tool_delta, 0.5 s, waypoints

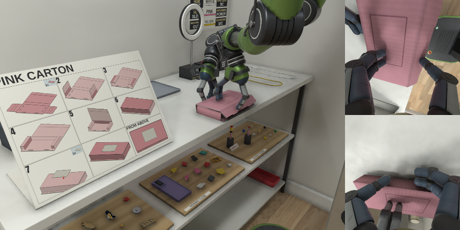R 144 413 1086, 0 99 -17, 56 14 82, 45, tips 0 -31 129, 12 30 131, -12 30 131. L 216 383 1004, -15 98 15, 72 21 -66, 71, tips 0 45 145, 12 -43 146, -12 -43 146. Base. Camera 429, 0 40 92, 100 0 0

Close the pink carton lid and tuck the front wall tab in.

R495500501500500500499t500500500i500500500m500500500 L500502508510500500501t500500501i500499500m500500500 B500500500
